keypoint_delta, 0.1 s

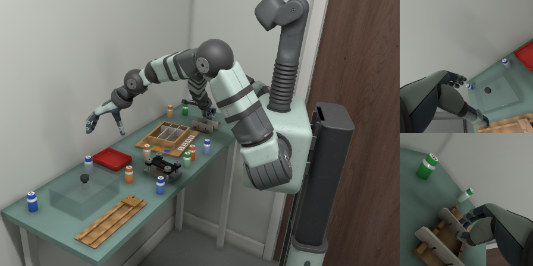R 98 784 1714, 7 99 12, 50 -14 86, 14, tips 13 26 104, 20 53 106, 5 53 106, -8 34 55. L -245 554 1079, 0 100 0, 99 0 -15, 81, tips 13 10 103, 18 -89 104, 3 -89 105, -11 -90 102. Base. Camera 825, 3 45 89, 100 -8 0

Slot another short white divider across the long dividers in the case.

R500500500502499503498500496t500502500i500497499m500497499r500500500 L500500500500500500500500500
